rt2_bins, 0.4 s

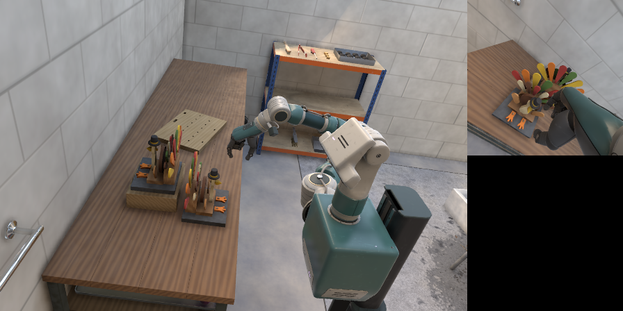R 282 -417 264, 0 -4 -100, 100 -6 1, 27, tips 16 18 124, 15 76 125, 7 44 74, -10 40 66, -21 39 59. Base. Camera 413 659 960, -9 -84 -54, -99 2 13

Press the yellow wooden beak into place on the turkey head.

0 90 119 70 88 96 216 182 128 128 128 128 128 128 128 128 128 128 128 128 128 128 128 128 128 128
